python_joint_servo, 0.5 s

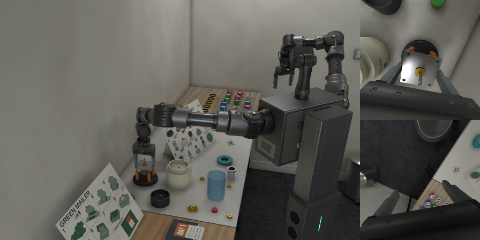R joints 141 32 -132 97 -76 40 144, 518 -326 382, 0 0 -100, 0 100 0, 110. L joints 107 65 -130 77 -67 12 60, 472 613 99, 0 0 -100, 67 74 0, 83. Torso joints 745. Base. Camera -1043 1169 1092, 81 -41 -42, -45 -89 0
right.servo_j([2.459, 0.563, -2.304, 1.691, -1.319, 0.692, 2.511])
right.gripper.move(0.110)
left.servo_j([1.871, 1.135, -2.276, 1.351, -1.175, 0.213, 1.046])
left.gripper.move(0.083)
torso.move(0.745)
base.move(0.000, 0.000, 0.000)

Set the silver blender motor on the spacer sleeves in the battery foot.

right.servo_j([2.459, 0.565, -2.304, 1.693, -1.318, 0.691, 2.511])
left.servo_j([1.799, 1.142, -2.203, 1.337, -1.178, 0.186, 1.034])
left.gripper.move(0.074)
